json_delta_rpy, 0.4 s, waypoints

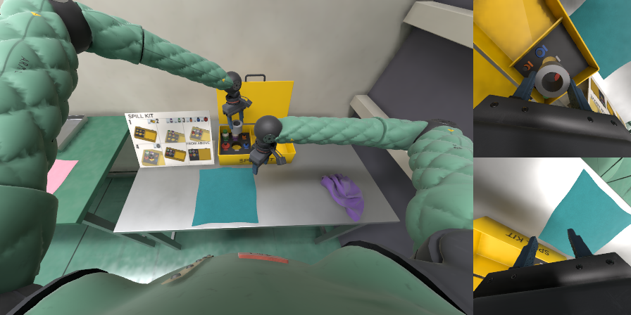R 505 -142 202, 0 0 -100, -68 73 0, 60. L 781 -66 206, -12 -9 -99, -57 82 0, 60. Base. Head -5 52. Camera 140 -10 752, 61 -5 -79, -9 -100 0

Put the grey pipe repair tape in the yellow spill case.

{"right": {"position": {"x": 0.1, "y": -0.1, "z": 0.0}}, "left": {"position": {"x": 0.9, "y": 0.5, "z": -106.6}, "rotation": {"roll": 0.0, "pitch": -0.1, "yaw": 0.1}, "grip": 0.45}}
